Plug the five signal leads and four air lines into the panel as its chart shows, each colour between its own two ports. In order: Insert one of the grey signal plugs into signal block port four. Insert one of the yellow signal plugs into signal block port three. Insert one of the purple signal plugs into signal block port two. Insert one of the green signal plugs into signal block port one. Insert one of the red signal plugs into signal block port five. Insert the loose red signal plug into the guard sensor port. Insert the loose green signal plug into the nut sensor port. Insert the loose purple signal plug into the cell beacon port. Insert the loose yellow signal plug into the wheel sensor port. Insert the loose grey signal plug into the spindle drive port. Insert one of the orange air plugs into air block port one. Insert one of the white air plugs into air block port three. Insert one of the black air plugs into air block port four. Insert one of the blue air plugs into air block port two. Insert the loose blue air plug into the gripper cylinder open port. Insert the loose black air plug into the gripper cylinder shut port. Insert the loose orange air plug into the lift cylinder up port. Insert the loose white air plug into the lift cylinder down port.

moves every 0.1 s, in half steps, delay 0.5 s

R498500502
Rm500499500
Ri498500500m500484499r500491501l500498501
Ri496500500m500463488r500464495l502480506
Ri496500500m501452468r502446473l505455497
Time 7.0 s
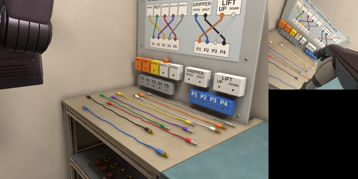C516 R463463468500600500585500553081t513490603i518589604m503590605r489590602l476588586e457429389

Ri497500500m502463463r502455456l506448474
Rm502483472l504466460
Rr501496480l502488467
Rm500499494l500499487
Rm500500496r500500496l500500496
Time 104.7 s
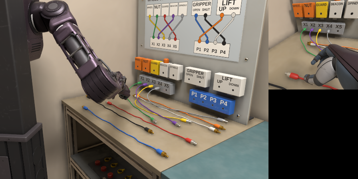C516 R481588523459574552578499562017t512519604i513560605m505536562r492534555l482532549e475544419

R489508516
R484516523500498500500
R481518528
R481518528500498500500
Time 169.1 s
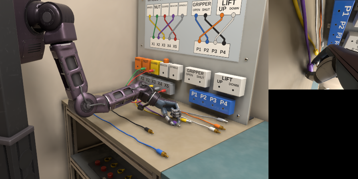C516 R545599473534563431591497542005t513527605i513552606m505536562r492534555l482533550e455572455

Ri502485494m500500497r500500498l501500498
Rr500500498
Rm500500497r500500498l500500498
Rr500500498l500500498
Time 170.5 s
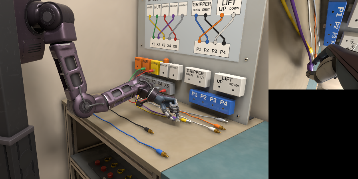C516 R542589472540562432587496548003t513528604i513550605m505537555r492534549l482533544e451573448

R460452572479440498500e554466450
R467462587478438500500
R475472600478438504500
R485480610477440506500
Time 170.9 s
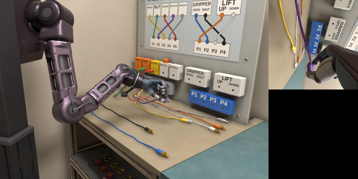C516 R531570475569549447563496578003t513528604i513550605m505538553r492535548l482534543e448568429

R495486619477442508500
R502492624475444510500
R506498627476446512500
R512504626476450512500
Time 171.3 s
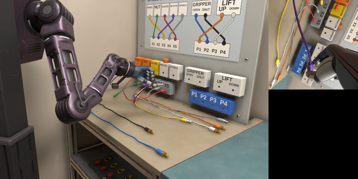C516 R524560490587542473526508596003t513528604i513550605m505538553r491535547l482535543e461562423

R520508626478452512500e585444590
R528512625478454514500e568448598
R536516622478456514500e549454605
R539518605484464511500
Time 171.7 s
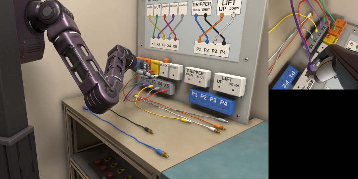C516 R523558514589545501487524596003t513528604i513550605m505538553r491535547l482535543e484553433

R537518583489478508500
R528512552496490503500
R514504524
hold
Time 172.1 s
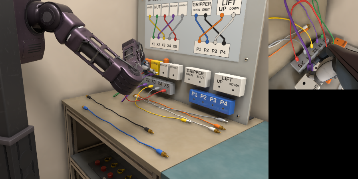C516 R527561540582554520455537582003t513528604i513550605m505538553r491535547l482535543e498543453

hold
hold
R503498504498504502500
R507498507497508505500
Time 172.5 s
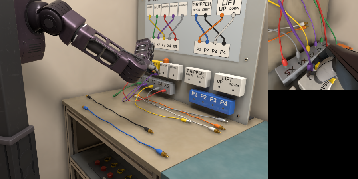C516 R534564555576559527443540572003t512528604i513550605m505538553r491535547l482535543e500540465

R509498506
R507500505
R505498505
R505498505
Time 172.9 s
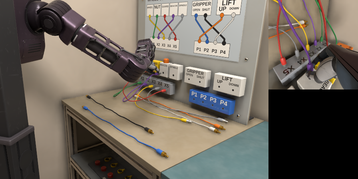C516 R534564555576559527443540572003t512528604i513550605m505538553r491535547l482535543e500540466

R505498503
R505498503
hold
hold
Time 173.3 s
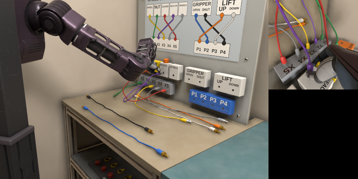C516 R536565556576561524445540573003t512528604i513550605m505538553r491535547l482535543e499540469

hold
hold
hold
R503498504t503522491i505478490
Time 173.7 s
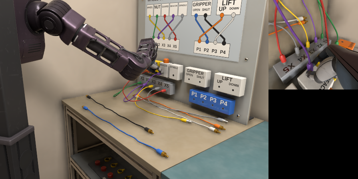C516 R537564557576561524445540573003t513528604i513550605m505538553r491535547l482535543e500539470

R507498505t503526489i505474487r500501500
R509498505t503526488i505474486
R511498504
R509500505i505473486
hold
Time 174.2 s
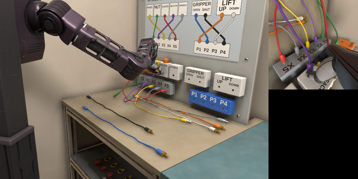C516 R537564557576561524445540573003t513529604i513550605m505538553r491535547l482535543e500539470

hold
R509498505
R514498508
R516498509
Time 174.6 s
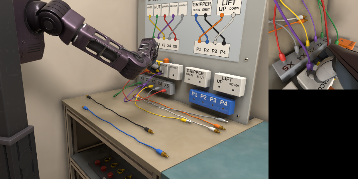C516 R538564558575561524445540573002t514529604i514550605m505538553r491536547l482535543e500539471

R518498509
hold
R513500506
hold
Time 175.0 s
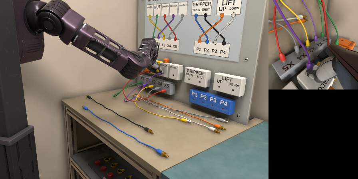C516 R538564558575561524444540573002t515530604i514550605m505538553r491536547l482535543e500539471

Rt500524489
hold
hold
hold
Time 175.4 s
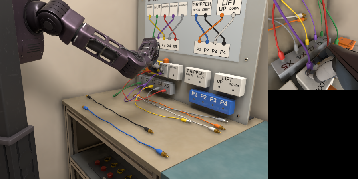C516 R539564559575562524444540573002t515530604i514550605m505538553r491536547l482535543e500538472

R506500501
R500500500
R495502497
R491502495
hold
R493500497
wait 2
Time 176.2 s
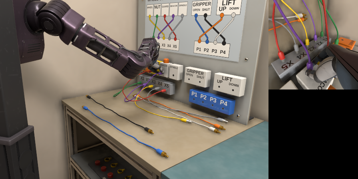C516 R539564558575561524445540573002t514529604i514550605m505538553r491536547l482535543e500539471

R496498499
hold
hold
R496498499
Rt500516494i503482493
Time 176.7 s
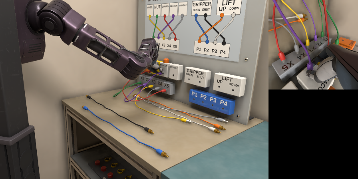C516 R539564558576561524445540573002t513529604i513550605m505538553r491536547l482535543e500539471

R495498497t500503499i500497499
R493498497t500498500i500502500
Rt500496500i500504500
Rt500492500i500508500m500500501r500499501l500500501
R498498498t501491500i500508500m500500503r500500503
Rt500494500i499505500m500500504r500499504l500498504
Ri500502500m500500505l500499503
Rm500500505r500497504l501499505
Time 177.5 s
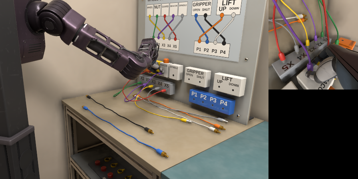C516 R538564558576561524445540573006t512526604i513552605m505538553r491536547l482535543e500539471

Rm500500503r500498503
Rm500500502r500499503l501499503
Rm500500502l500500501
R489490498r500500501l500500501
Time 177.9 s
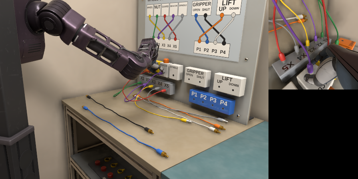C516 R538564558576561524445540573017t513519604i513560605m505538557r491535551l481534546e500539471

R471472495r500500501l500500501
R463456476502508500500m500499501
R479456439508526501500
R506470406514542500500
R531500387518552501500e493516406
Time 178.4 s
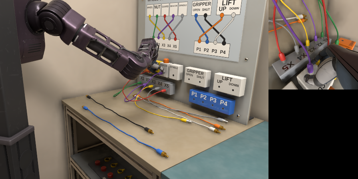C516 R538564558576561524445540573018t513518604i513560605m505537561r491533555l482533549e500539470

R544526384518556501500e476530411
R548542384518558501500e461542418
R547550386518558499500
R542554385518558499500
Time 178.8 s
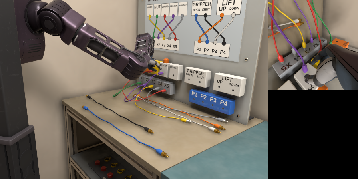C516 R534557550578560517453537580017t513518604i513560605m505536562r491533555l482533550e501538460

R541558385518560497500
R536562384518560497500
R530566383520558496500
R524568384520558496500
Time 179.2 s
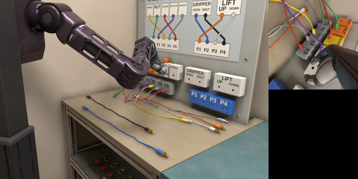C516 R543562527580560496487525596017t513518604i513560605m505536562r491533555l482533550e495546443

R520568393518554497500
R514564418512542498500
R509550446508528499500
R503530473
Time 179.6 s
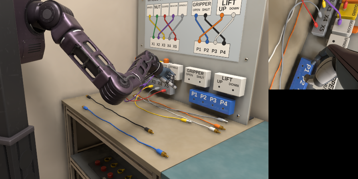C516 R551574503574562473525512596017t513518604i513560605m505536562r491533555l482533550e481556434

hold
hold
hold
hold
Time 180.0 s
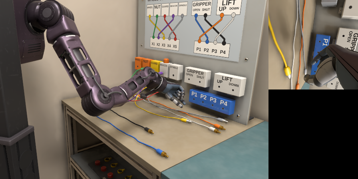C516 R554586484564565458555501584017t513518604i513560605m505536562r491533555l482533550e469563433

hold
R500500502
hold
hold
hold
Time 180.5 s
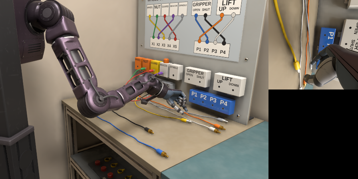C516 R555589482562565456558500582017t513518604i513560605m505536562r491533555l482533550e468563434

R500512502500502500500i500499500
R502524502t500505500i500494499m500500499r500500499l500500499
R504532499498504500500t500504500i500497500m500500501r500501500l501500500
R504528499t500505499i500495499m499500500
R504524499t500501500i499500500m500500501r500500501
R502520500t500504499i500495499m500500499r500500499
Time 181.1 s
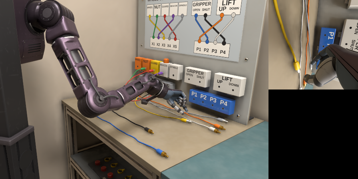C516 R555589482562565456558500581017t513518604i513560605m505536562r491533555l482533550e468564434

R502518498t500497501i500502501m500501500r500499500
R502516498t500504499i501495499m500500499r500500499l500500499
Rt500498501i500503501m500500501r500500501l499500500
hold
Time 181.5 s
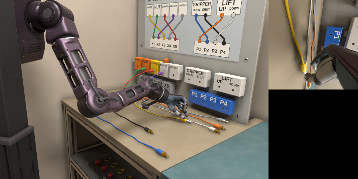C516 R556595481561565455559500580010t513523604i513555605m505536562r492534555l483533550e468565437

hold
Rt500504500i500495500l501500500
Rt500505500l501500500
Rt500505500i500494500
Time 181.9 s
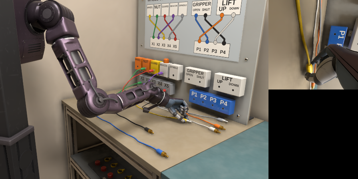C516 R557599481561565454559501580008t513525604i513553605m505536562r492534555l482533550e467565437

Rt500504500i501494500
Rt500502499i500496499r500500499
Rt501508497i502491496m500500498r500500498l500500499
Rt501515495i502486494m500500497r500500497l500500498
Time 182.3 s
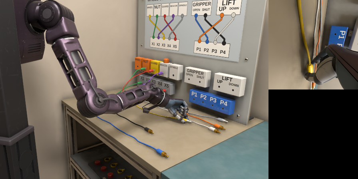C516 R557599481561565455559500580007t513525604i513553606m505536563r492534556l482533550e467565437

Rt502517494i503485494
Rm500500497r500500497l501500498
Rm500500497l501500498
Rt502515495r500500498
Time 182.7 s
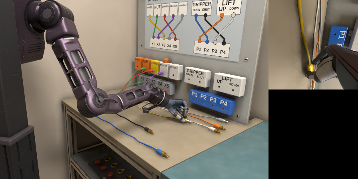C516 R557599481561565455559500580004t513526604i513550605m505536562r492534555l482533550e467565437

Rm500500497r500500498l500500498
hold
R494498503m500500497r500500498l500500498
R483478505502498498500
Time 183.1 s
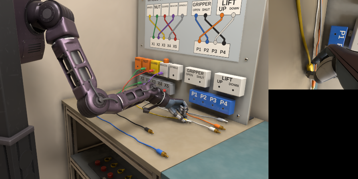C516 R557598481561565455559500580002t513528604i515550605m505536558r492534552l483533547e467565437

R463454511501494496500
R431438520504482489500m500501498r500501498l500501499
R402434530507470481500
R387438538508464476500
R384444543506464477500
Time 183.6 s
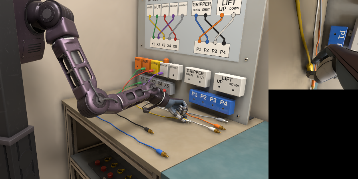C516 R556598481561565455559500580003t513528604i515550605m505537555r492533550l482533545e467565437

R383450549506464479500
R386454555506464479500t504515495r500501499l500501499e449492464
R387456561504462479500e468488467
R388458567503462481500e484488477
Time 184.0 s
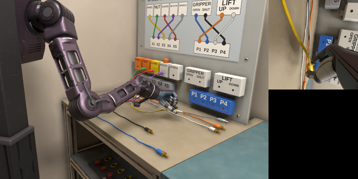C516 R542586486573560467547492588003t513528604i515550605m505537553r492534548l482534544e456566427

R391460574503462483500e492496491
R396462579501462484500e499504506
R404466586500464486500e510512525
R409468595498464486500
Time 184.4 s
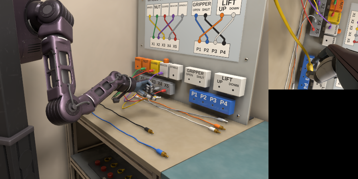C516 R519575496587549489522483596003t513528604i515550605m505538553r492535547l482535543e445564420

R417470604494462489500
R427472613492462491500
R442476620489464496500
R457480625486466499500
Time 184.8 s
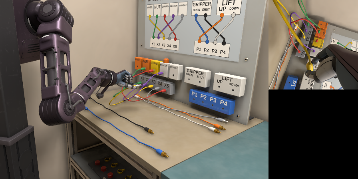C516 R498567511592538512495481598003t514528604i515550605m505538553r492535547l482535543e444565421

R473484633480468502500
R490490636476472504500
R510494636475476507500
R526498634473480509500
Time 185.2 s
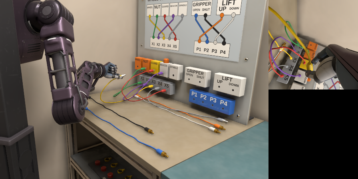C516 R483561532588533533470486594003t514528604i515550605m505538553r492535547l482535543e454569436

R544502630470482513500
R557506624468484514500
R569510616468488514500e533424616
R576514608470492513500
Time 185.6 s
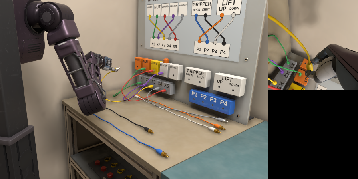C516 R478559559580539545452498588003t514528604i515550605m505538553r492535547l482535543e468567464

R568516587480494512500
R555512559489496508500
R534508531
R514500510500500500500
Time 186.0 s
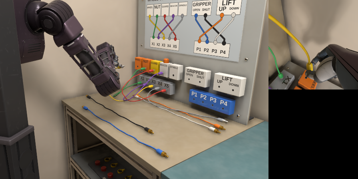C516 R487561584572555543442512581003t514528604i515550605m505538553r492535547l482535543e477554489

hold
R498498498
hold
hold
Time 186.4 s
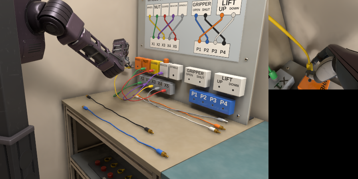C516 R500564600566565538439518577003t514528604i515550605m505538553r492535547l482535543e478543503

R502496502500504500500
R507496505500508500500
R509496506500508500500
R507498507
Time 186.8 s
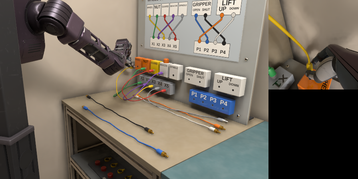C516 R501564601567564538439518577003t514528604i515550605m505538553r492535547l482535543e478542503

R507498505
R505498503
R505496503
R505496503
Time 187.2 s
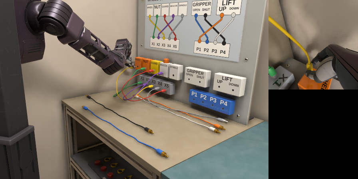C516 R502564601568564536441518579003t514528604i515550605m505538553r492535547l482535543e478542505

R505498503
hold
hold
hold
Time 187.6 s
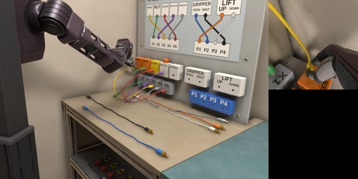C516 R504564602568565535442518580003t515528604i515550605m505538553r492535547l482535543e478540506

R500500498
R495500495t500514495r499501500
R490500492
R488500490
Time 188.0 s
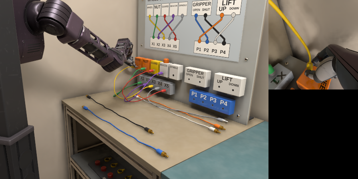C516 R504564603568565535442518580003t516528604i515550605m505538553r492535547l482535543e478540506

R488498492
hold
hold
hold
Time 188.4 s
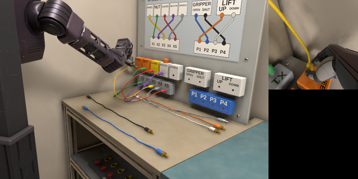C516 R503564602568565535442518580003t515528604i515550605m505538553r491536547l482535543e478541505

hold
hold
R495496497
hold
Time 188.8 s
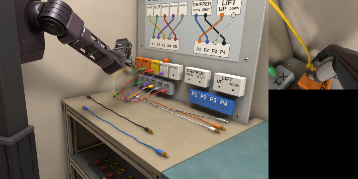C516 R502564601568565535442518580003t515528604i515550605m505538553r491536547l482535543e478542504

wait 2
R502498500502498498500
R506496501502496498500
R508498501502496498500
R507498503
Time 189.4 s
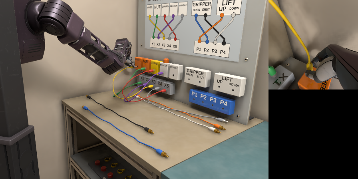C516 R502564601568565535442518580003t515528604i515550605m505538553r491536547l482535543e478542504

R505498505
R503496506
Rt499514495i501484493
R502498502
hold
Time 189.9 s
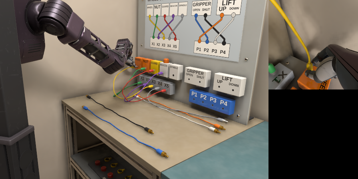C516 R504564602568563537441518578003t515528604i515550605m505538553r491536547l482535543e479541504

hold
R497498496
R495498493
R490498492
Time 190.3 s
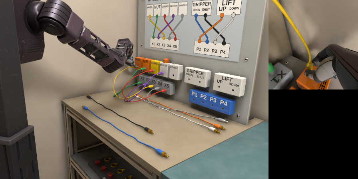C516 R504564602568563537441518578003t516528604i514550605m505538553r491536547l482535543e478540505

R486498490
hold
hold
hold
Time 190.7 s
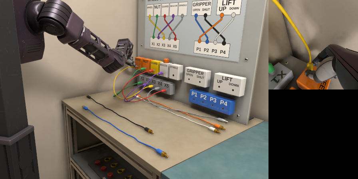C516 R504564602568563537441518578003t515528604i513550605m505537553r491536547l482535543e479541504

hold
R498500502500498500500t499514495
R499502506500496500500
R501500508
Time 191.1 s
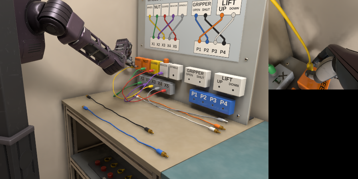C516 R502564601568563537441518579003t514528604i513550605m505537553r491536547l482535543e479542503

R503500506500498500500
R505498503
R505498503
hold
hold
